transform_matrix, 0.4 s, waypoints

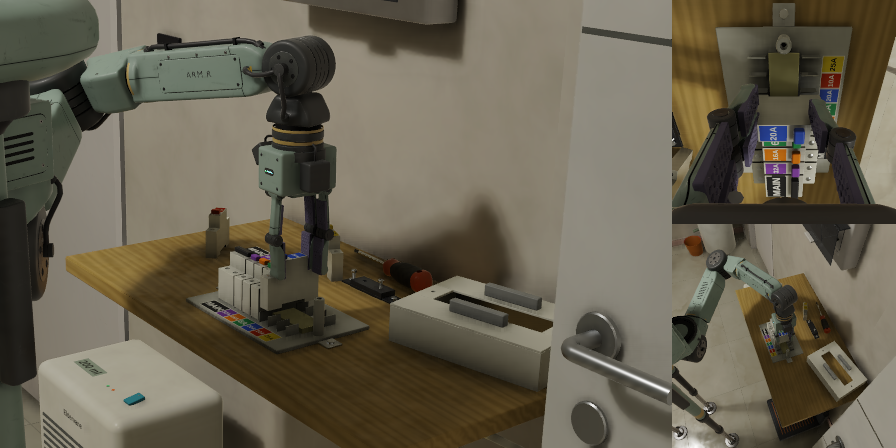R 560 -174 89, 0 -1 -100, -93 36 0, 43. Base. Camera -564 -897 543, 82 49 -29, 52 -85 3
matrix: -0.363 -0.932 -0.004 0.560 -0.932 0.364 -0.012 -0.174 0.013 -0.001 -1.000 0.089; gripper: 0.043
base: 0.000 0.000 0.000

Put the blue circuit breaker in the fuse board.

matrix: -0.359 -0.933 -0.008 0.560 -0.933 0.359 -0.003 -0.173 0.006 0.006 -1.000 0.085; gripper: 0.032
